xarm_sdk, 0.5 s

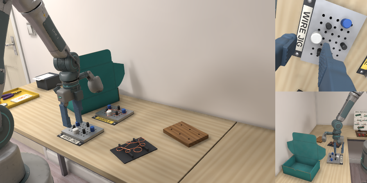R 404 181 871, 0 0 -100, 99 14 0, 43. Base. Camera -92 -776 1372, 61 70 -36, 73 -68 -9
arm.set_servo_cartesian([403.7, 180.8, 870.8, -180.0, 0.1, 98.3])
arm.set_gripper_position(406)
base.move(0.0, 0.0, 0.0)

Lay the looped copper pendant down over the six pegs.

arm.set_servo_cartesian([416.1, 128.9, 886.3, -181.5, 0.0, 113.0])
base.move(0.2, 0.0, 0.0)
